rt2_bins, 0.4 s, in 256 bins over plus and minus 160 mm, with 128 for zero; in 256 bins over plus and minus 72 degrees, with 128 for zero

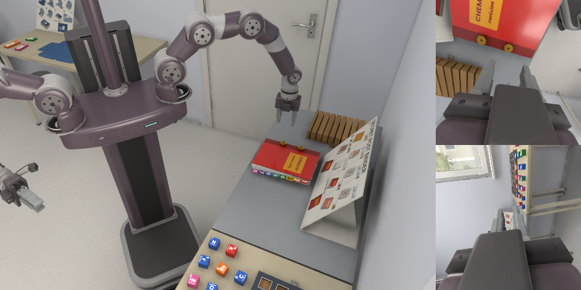R 219 -340 220, 81 56 -19, -9 -20 -98, 17. L 152 623 175, 0 0 -100, -70 -72 0, 50. Base. Camera 1051 -42 1016, -70 27 -66, 40 92 -5

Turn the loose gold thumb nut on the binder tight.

1 128 128 128 128 128 128 208 128 128 128 128 128 128 119 128 128 128
